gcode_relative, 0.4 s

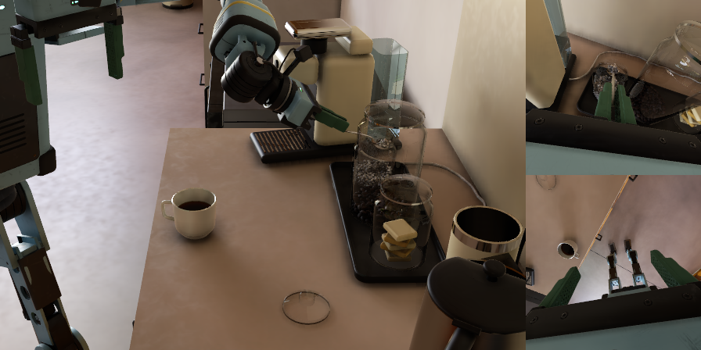R 432 6 367, 0 0 -100, 0 -100 0, 110. L 472 531 140, 52 70 -50, 80 -60 0, 7. Camera 1152 -428 707, -58 64 -51, 73 68 2

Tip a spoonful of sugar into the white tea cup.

T2 G91 G1 X-14.1 Y-11.2 Z-5.7 A8.6 B-6.3 C-4.0 S0.0
